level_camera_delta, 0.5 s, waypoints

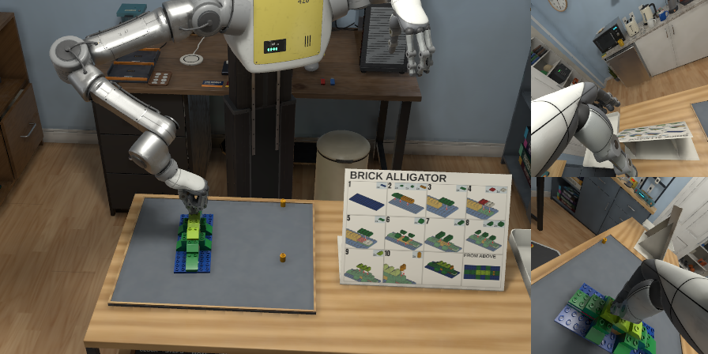R -190 1130 1414, -1 100 0, 100 1 3, 0, tips 18 45 134, 18 55 135, 7 47 72, -11 45 63. L 325 671 1411, 0 100 0, -36 0 93, 104, tips 9 10 133, 25 -112 135, 6 -113 135, -11 -113 131. Base. Camera 1222, 0 58 81, 100 -1 0

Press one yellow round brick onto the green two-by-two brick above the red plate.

R500493501500500499500t501516495i502486495m500501498r499500499 L499498502 B500500500
